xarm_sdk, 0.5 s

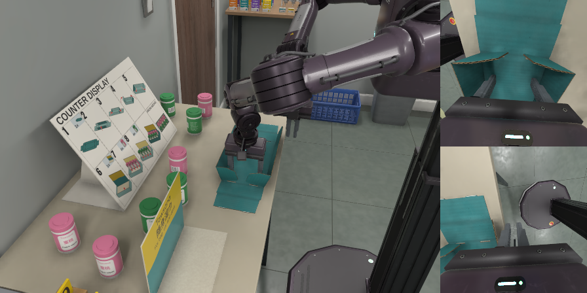R 314 -146 23, 0 0 -100, -100 3 0, 13. L 433 81 15, 0 -17 -99, 100 -2 0, 76. Base. Camera 295 965 712, 20 -80 -57, -97 -24 0
right.set_servo_cartesian([314.4, -145.6, 23.1, 179.7, 0.2, -91.9])
right.set_gripper_position(98)
left.set_servo_cartesian([433.2, 81.0, 15.0, 180.0, 9.6, 88.8])
left.set_gripper_position(585)
base.move(0.0, 0.0, 0.0)

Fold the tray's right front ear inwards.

right.set_servo_cartesian([392.5, -137.5, 14.7, 179.8, 0.2, -91.8])
left.set_servo_cartesian([433.4, 81.0, 5.3, 179.9, 9.8, 88.8])
